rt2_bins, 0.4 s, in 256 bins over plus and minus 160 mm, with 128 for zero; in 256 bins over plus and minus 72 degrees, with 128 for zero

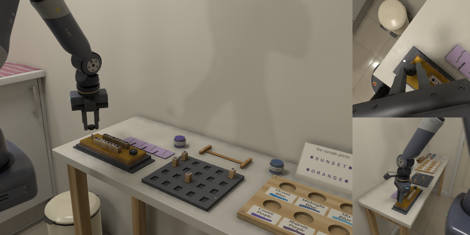R 433 126 68, 8 16 -98, 89 -45 0, 23. Camera -95 -801 493, 66 66 -36, 71 -70 1

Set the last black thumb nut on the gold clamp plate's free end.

0 127 126 126 128 128 128 224
